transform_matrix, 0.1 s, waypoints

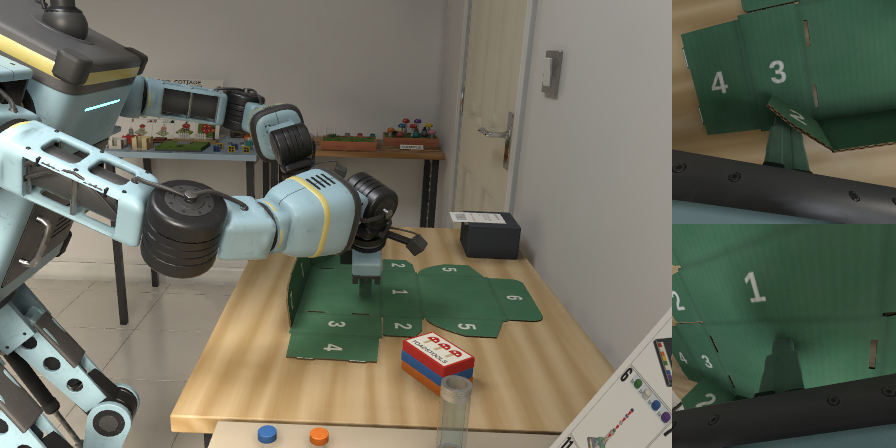R 622 -57 16, 4 42 -91, -6 -90 -42, 0. L 537 122 47, 27 -3 -96, -48 -87 -11, 0. Base. Camera 527 -1039 437, 4 96 -29, 100 -3 2
right matrix: 0.997 -0.065 0.043 0.622 -0.077 -0.903 0.422 -0.057 0.011 -0.424 -0.906 0.016; gripper: 0.000
left matrix: 0.837 -0.476 0.270 0.537 -0.487 -0.873 -0.031 0.122 0.251 -0.106 -0.962 0.047; gripper: 0.000
base: 0.000 0.000 0.000

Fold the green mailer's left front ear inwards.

right matrix: 0.997 -0.066 0.028 0.619 -0.072 -0.908 0.414 -0.057 -0.002 -0.415 -0.910 0.007
left matrix: 0.909 -0.347 0.232 0.551 -0.343 -0.938 -0.058 0.105 0.238 -0.027 -0.971 0.052
